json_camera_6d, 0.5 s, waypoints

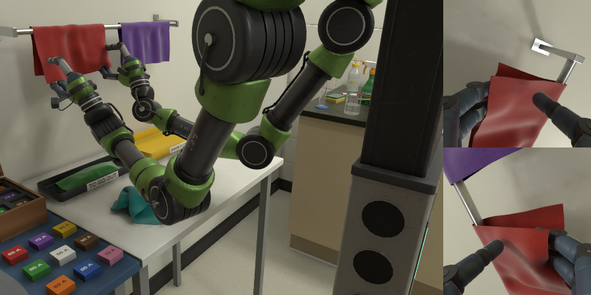R -359 -285 1157, -77 -53 36, -43 85 31, 34, tips 0 -25 144, 12 26 145, -12 26 146. L -463 -212 1023, -77 -53 36, 15 -69 -71, 38, tips 0 27 144, 12 -28 146, -12 -28 146. Base. Camera 549, 2 -93 -37
{"right": {"position": [-0.359, -0.285, 1.157], "rotation": [0.468, -0.081, 0.880, -0.435, 0.846, 0.309], "gripper": 0.034, "thumb": [0.000, -0.025, 0.144], "index": [0.012, 0.026, 0.145], "middle": [-0.012, 0.026, 0.146]}, "left": {"position": [-0.463, -0.212, 1.023], "rotation": [-0.624, 0.488, -0.610, 0.147, -0.694, -0.705], "gripper": 0.038, "thumb": [0.000, 0.027, 0.144], "index": [0.012, -0.028, 0.146], "middle": [-0.012, -0.028, 0.146]}, "base": [0.000, 0.000, 0.000]}

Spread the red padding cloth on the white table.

{"right": {"position": [-0.362, -0.279, 1.159], "rotation": [0.468, -0.081, 0.880, -0.435, 0.846, 0.309], "gripper": 0.022, "thumb": [0.000, -0.020, 0.145], "index": [0.012, 0.020, 0.146], "middle": [-0.012, 0.019, 0.146]}, "left": {"position": [-0.464, -0.208, 1.028], "rotation": [-0.624, 0.488, -0.611, 0.147, -0.694, -0.705], "gripper": 0.022, "thumb": [0.000, 0.015, 0.143], "index": [0.012, -0.018, 0.145], "middle": [-0.012, -0.018, 0.145]}, "base": [0.000, 0.000, 0.000]}
